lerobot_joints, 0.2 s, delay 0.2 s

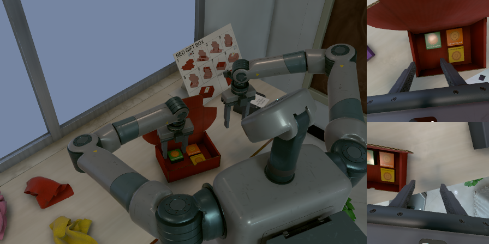R joints 100 39 -111 103 -86 75 -119, 608 -220 161, 0 0 -100, -1 -100 0, 70. L joints 77 25 -86 108 -110 91 -99, 582 64 119, 14 0 -99, -1 -100 0, 69. Torso joints 795. Base. Camera -373 413 1233, 68 -28 -68, -38 -93 0
{"right_j1.pos": 100.0, "right_j2.pos": 39.4, "right_j3.pos": -110.5, "right_j4.pos": 102.5, "right_j5.pos": -85.6, "right_j6.pos": 74.8, "right_j7.pos": -118.5, "right_grip.pos": 55, "left_j1.pos": 76.8, "left_j2.pos": 25.4, "left_j3.pos": -85.7, "left_j4.pos": 107.7, "left_j5.pos": -109.7, "left_j6.pos": 90.9, "left_j7.pos": -99.0, "left_grip.pos": 54, "t1.pos": 794.8, "forward.pos": 0.0, "left.pos": 0.0, "turn_left.pos": 0.0}

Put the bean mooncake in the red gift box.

{"right_j1.pos": 100.0, "right_j2.pos": 39.4, "right_j3.pos": -110.5, "right_j4.pos": 102.5, "right_j5.pos": -85.6, "right_j6.pos": 74.8, "right_j7.pos": -118.5, "right_grip.pos": 55, "left_j1.pos": 77.2, "left_j2.pos": 39.9, "left_j3.pos": -84.7, "left_j4.pos": 112.7, "left_j5.pos": -108.1, "left_j6.pos": 88.8, "left_j7.pos": -108.2, "left_grip.pos": 63, "t1.pos": 794.5, "forward.pos": -0.2, "left.pos": 0.0, "turn_left.pos": 0.0}
